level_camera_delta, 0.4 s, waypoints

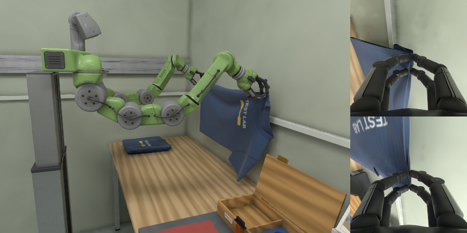R 403 125 1090, 80 54 28, 50 -84 19, 0, tips 18 -8 145, 18 8 145, -18 8 145, -18 -7 144. L 193 126 1660, 79 54 28, 50 -84 19, 2, tips 18 13 146, 18 -5 142, -18 -7 143, -18 10 145. Base. Camera 650, 0 22 98, 100 -2 0

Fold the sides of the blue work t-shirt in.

R431546476496500510499t500521488i500470481m500469480r500529481 L431545477496500509498t501476487i500526484m500527483r500468480 B500500500
